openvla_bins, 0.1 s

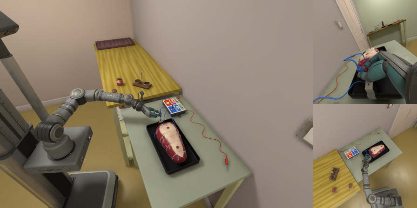R 18 62 967, 93 18 34, 16 63 -76, 1, tips 13 29 104, 14 49 105, 5 38 53. Base. Camera 772, -2 -78 -63

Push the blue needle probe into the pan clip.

128 129 129 128 128 128 1 128 128 128 128 128 128 128 128 128 128 128 128
